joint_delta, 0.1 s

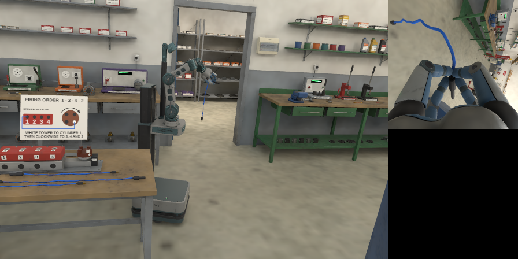R joints 80 -84 -16 81 -61 54 74, 400 62 502, 55 56 -62, 81 -20 55, 12, tips 0 -15 153, 9 0 152, 0 16 154, -23 0 157. Torso joints 573. Base. Camera 514 -2543 870, -9 95 -30, 99 12 7

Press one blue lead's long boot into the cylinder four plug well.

R501500501499499499501488t500519489i475500479m500469477r538500474 B501500499
